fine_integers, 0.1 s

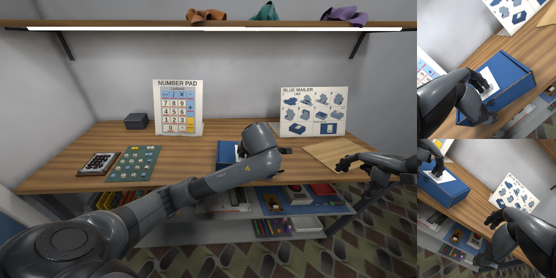R 548 -251 1018, 7 3 -100, 93 37 8, 75, tips 16 1 124, 28 92 125, 6 92 125, -13 40 66. L 562 58 958, 2 1 -100, -95 -32 -2, 57, tips 17 -10 123, 27 -83 124, 6 -84 125, -13 -40 66. Base. Head 24 36. Camera 130 35 1359, 74 33 -58, 41 -91 0
54819,-25067,101790,17395,25582,993,7463,1649,102,12363,2771,9214,12475,560,9217,12472,-1313,4048,6638,56160,5813,95826,-25443,18164,-183,5702,1676,-973,12341,2686,-8301,12444,560,-8351,12459,-1311,-4021,6631,0,0,0,4208,6202

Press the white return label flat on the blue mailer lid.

54817,-25010,101794,17393,25577,984,7461,1662,181,12359,2806,9228,12475,560,9234,12473,-1335,4053,6589,55409,5573,95211,-25402,18138,-216,5707,1707,-937,12374,2675,-8283,12444,560,-8403,12450,-1330,-4019,6642,14,0,-4,4182,6216
